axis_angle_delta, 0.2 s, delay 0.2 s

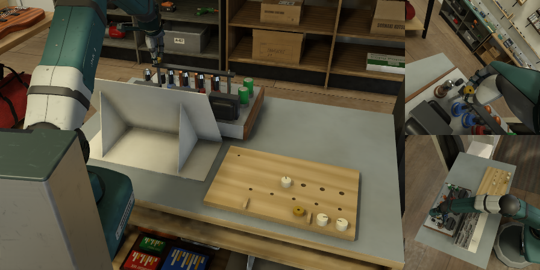R 763 0 197, 0 0 -100, 100 -2 0, 18, tips 16 30 124, 24 63 126, 7 64 125. Base. Camera -436 -345 767, 80 13 -59, 14 -99 -3

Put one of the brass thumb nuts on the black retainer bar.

position: 0.0 0.0 -0.4; rotation: 0.82 0.02 0.58 0.1; gripper: 0.4; thumb: 0.2 1.5 -0.4; index: -0.2 -0.8 -0.2; middle: 0.0 -0.7 -0.3
base: 0.0 0.0 0.0
